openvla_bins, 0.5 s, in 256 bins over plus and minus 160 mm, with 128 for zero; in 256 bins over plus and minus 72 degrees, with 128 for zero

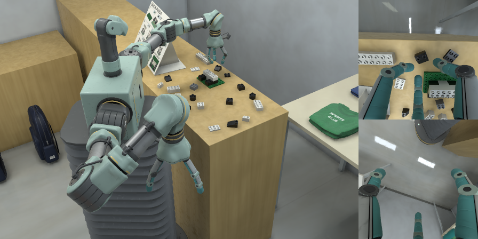R -9 166 1125, 5 80 60, 91 -29 30, 142, tips 0 -82 147, 71 41 147, -71 41 147. L 197 -326 2168, 5 81 59, 88 24 -41, 39, tips 0 43 147, 17 -9 147, -17 -10 147. Base. Camera 2048, -5 -80 -59

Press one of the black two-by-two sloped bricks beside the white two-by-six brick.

128 128 128 128 128 128 255 128 128 128 128 128 128 128 128 128 129 130 135 128 133 132 69 128 128 128 128 128 128 128 128 128 128 128 128
